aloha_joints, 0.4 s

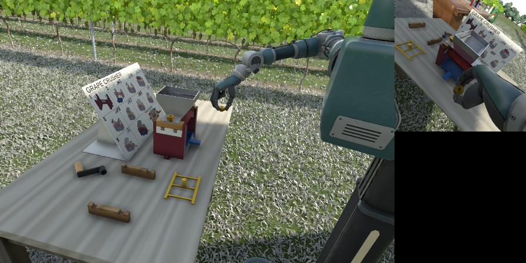R joints 104 80 -119 120 89 -37 8, 451 -223 951, -8 14 -99, 84 53 1, 20, tips 15 28 124, 24 63 125, 7 64 125, -10 43 55, -22 42 51. Torso joints 717. Base. Camera 145 640 1325, 38 -79 -48, -88 -47 8
[1.810, 1.400, -2.082, 2.091, 1.549, -0.645, 0.135, 0.21, 0.015, 0.028, 0.124, 0.024, 0.063, 0.125, 0.007, 0.064, 0.125, -0.010, 0.043, 0.055, -0.022, 0.042, 0.051, 0.717, 0.000, 0.000, 0.000]

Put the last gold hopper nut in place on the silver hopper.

[1.811, 1.244, -1.987, 1.759, 1.897, -0.747, -0.203, 0.06, 0.016, 0.041, 0.120, 0.022, 0.057, 0.123, 0.006, 0.057, 0.123, -0.010, 0.043, 0.056, -0.022, 0.042, 0.051, 0.717, 0.000, 0.000, 0.000]
